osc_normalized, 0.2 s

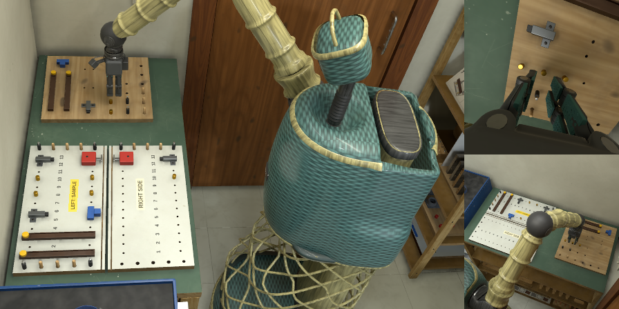R 737 -381 92, 0 1 -100, 16 -99 -1, 30. Base. Camera 479 1203 1472, -9 -69 -72, -99 -1 14

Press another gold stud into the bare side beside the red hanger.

[0.135, -0.197, -0.025, 0.000, 0.000, 0.000, 0.46, 0.000, 0.000, 0.000]
